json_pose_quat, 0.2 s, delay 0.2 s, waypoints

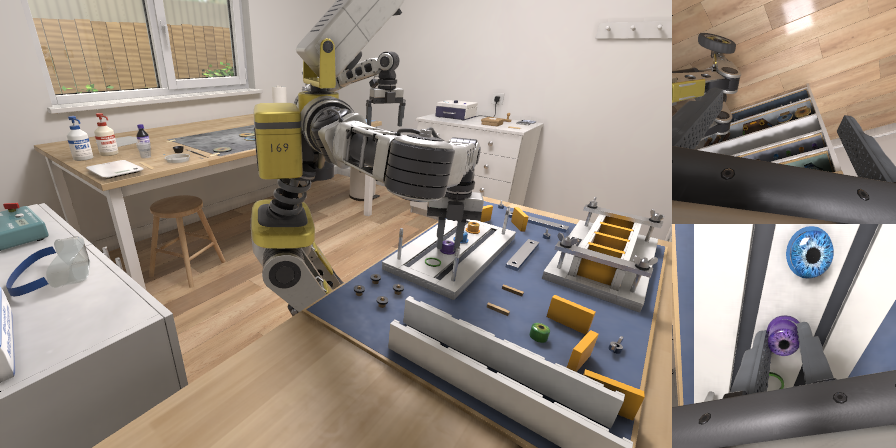R 293 -296 48, 0 0 -100, 92 -40 0, 26. L 330 350 200, 0 0 -100, 100 9 0, 110. Base. Camera -98 -997 452, 17 89 -42, 98 -18 1
{"right": {"position": [0.293, -0.296, 0.048], "rotation": [0.000, 0.836, 0.549, -0.002], "gripper": 0.026}, "left": {"position": [0.330, 0.350, 0.200], "rotation": [0.001, -0.674, -0.739, 0.001], "gripper": 0.110}, "base": [0.000, 0.000, 0.000]}

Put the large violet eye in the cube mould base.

{"right": {"position": [0.293, -0.297, 0.052], "rotation": [0.001, 0.835, 0.550, -0.001], "gripper": 0.037}}
